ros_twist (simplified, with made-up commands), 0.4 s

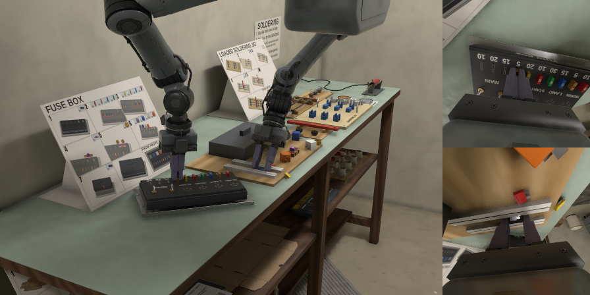R 238 -117 27, 0 56 -83, -100 -1 0, 30. L 370 147 65, 4 2 -100, -70 -71 -4, 5. Base. Camera -436 1377 649, 45 -83 -33, -88 -48 1

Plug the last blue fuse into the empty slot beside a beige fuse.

right_twist: {linear: {x: 0.000, y: 0.000, z: 0.000}, angular: {x: 0.00, y: 0.00, z: 0.00}}
right_gripper: {position: 0.008}
left_twist: {linear: {x: 0.000, y: 0.000, z: 0.000}, angular: {x: 0.00, y: 0.00, z: 0.00}}
left_gripper: {position: 0.020}
cmd_vel: {linear: {x: 0.000, y: 0.000}, angular: {z: 0.000}}
